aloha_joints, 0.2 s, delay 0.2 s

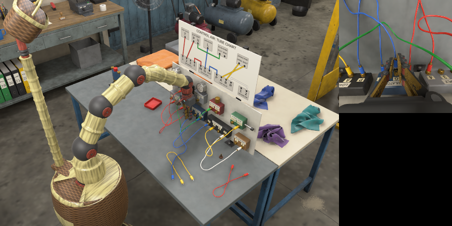R joints 9 33 24 67 -1 50 4, 755 -119 97, 10 -3 -99, 22 98 0, 11. Torso joints 169. Base. Camera -584 -1046 1394, 61 50 -61, 62 -78 -2
[0.161, 0.579, 0.418, 1.167, -0.010, 0.864, 0.067, 0.09, 0.169, 0.000, 0.000, 0.000]

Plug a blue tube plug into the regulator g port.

[0.162, 0.592, 0.411, 1.154, -0.010, 0.871, 0.065, 0.00, 0.169, 0.000, 0.000, 0.000]
